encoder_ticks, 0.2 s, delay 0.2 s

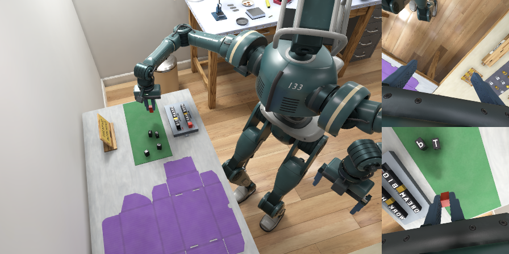R joints 54 80 -54 103 -96 91 -29, 403 -440 82, 1 0 -100, 77 -64 1, 17. L joints 15 109 4 128 117 -94 37, 292 356 240, 0 0 -100, 0 100 0, 110. Torso joints 395. Base. Camera 835 390 1031, -40 -50 -77, -75 66 -4
2664,2953,1431,3220,953,3089,1722,17,2220,3290,2094,3505,3377,984,2470,110,395,0,0,2048

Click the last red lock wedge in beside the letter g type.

2714,2891,1370,3412,940,3119,1844,9,2220,3291,2097,3504,3379,983,2469,110,393,0,0,2048
